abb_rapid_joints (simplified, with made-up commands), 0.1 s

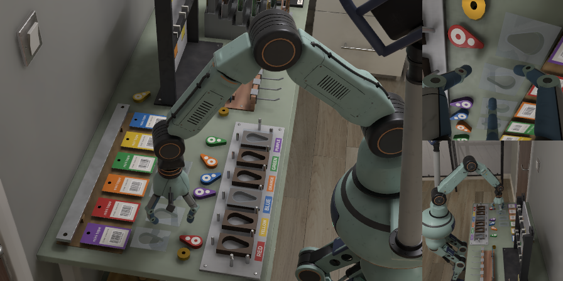R joints -16 34 101 -4 36 36, 467 137 840, 0 0 -100, 96 -29 0, 85, tips 0 -50 147, 44 25 147, -44 25 147. Torso joints 255. Base. Camera 163 1198 2121, 14 -72 -68, -98 -18 0
MoveAbsJ [-15.6,34.1,101.3,-4.1,36.0,35.6], v10, fine, tool0;
g_MoveTo 84.5;
Set_thumb [0.0,-50.1,146.6];
Set_index [43.5,25.2,146.7];
Set_middle [-43.7,25.0,146.7];
Set_torso [254.7];
Set_base [0.0,0.0,0.0];

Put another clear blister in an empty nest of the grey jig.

MoveAbsJ [-15.6,35.0,101.3,-4.1,35.2,35.7], v40, fine, tool0;
g_MoveTo 85.0;
Set_thumb [0.0,-49.5,146.7];
Set_index [43.7,25.8,146.7];
Set_middle [-43.3,25.6,146.7];
